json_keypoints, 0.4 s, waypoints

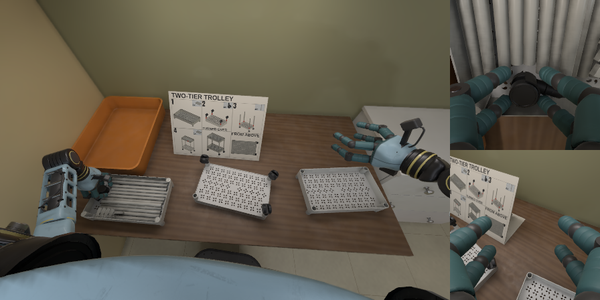R 471 -287 364, 75 52 -41, 57 -82 0, 69, tips 19 -43 131, 19 43 131, -19 43 131, -19 -43 131. L 324 543 56, -1 0 -100, -100 -7 1, 29, tips 19 22 131, 19 -22 131, -19 -23 131, -19 22 131. Base. Head 8 56. Camera 122 10 749, 55 8 -83, 14 -99 0
{"right": {"points": [381.0, -349.5, 413.4, 445.6, -250.7, 363.8, 496.4, -324.0, 364.0], "thumb": [18.8, -42.6, 131.0], "index": [18.6, 42.7, 130.9], "middle": [-18.6, 43.1, 131.3], "ring": [-18.6, -42.7, 131.4]}, "left": {"points": [324.5, 543.1, 176.1, 299.5, 541.1, 56.3, 347.9, 544.7, 55.9], "thumb": [18.5, 22.4, 130.7], "index": [18.6, -22.4, 131.0], "middle": [-18.6, -23.0, 130.7], "ring": [-18.6, 22.4, 130.6]}, "base": [0.0, 0.0, 0.000], "head": [0.140, 0.977]}

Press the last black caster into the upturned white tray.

{"right": {"points": [380.9, -349.4, 413.4, 445.4, -250.5, 363.9, 496.3, -324.0, 364.1], "thumb": [18.8, -42.8, 131.0], "index": [18.6, 43.0, 130.9], "middle": [-18.6, 43.4, 131.3], "ring": [-18.6, -43.1, 131.4]}, "left": {"points": [324.3, 543.1, 175.8, 305.7, 541.7, 56.0, 341.2, 544.3, 55.7], "thumb": [18.5, 16.2, 130.7], "index": [18.6, -14.7, 131.0], "middle": [-18.6, -17.1, 130.7], "ring": [-18.6, 17.0, 130.6]}}
